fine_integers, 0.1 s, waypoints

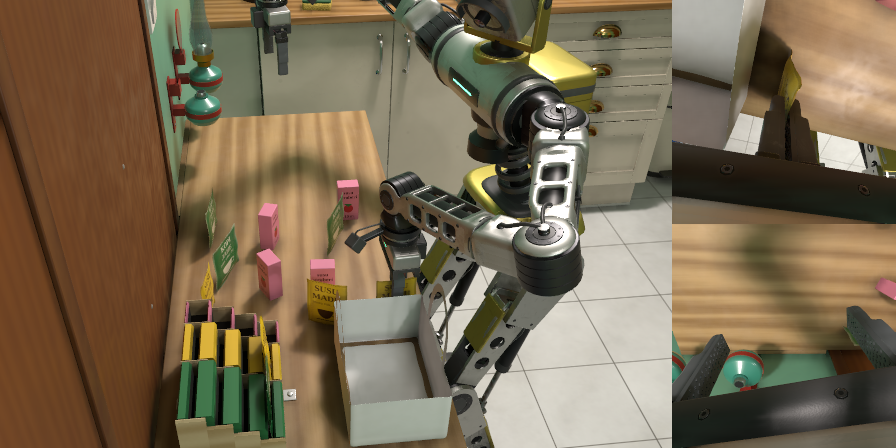R 380 -350 308, 0 0 -100, 0 100 0, 110. L 313 198 79, 0 0 -100, -16 -99 0, 2. Base. Camera 732 1103 949, -26 -77 -59, -95 32 0
38002,-34957,30779,-1,-31392,16,11000,31308,19840,7890,31292,-2504,-33,198,0,0,0

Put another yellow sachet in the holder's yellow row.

38002,-34957,30780,3,-31419,-6,11000,31268,19839,7970,31335,-2575,37,0,-16,1,3
